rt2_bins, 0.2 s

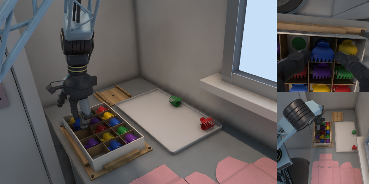R 563 155 73, -9 11 -99, 47 88 6, 44, tips 0 -35 176, 30 120 161, 0 32 178, -30 119 162. Base. Camera 47 -392 527, 77 45 -46, 47 -88 -8

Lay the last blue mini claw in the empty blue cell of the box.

0 128 128 128 128 128 128 177 128 127 128 128 128 128 128 128 128 128 128 128 128 128 128
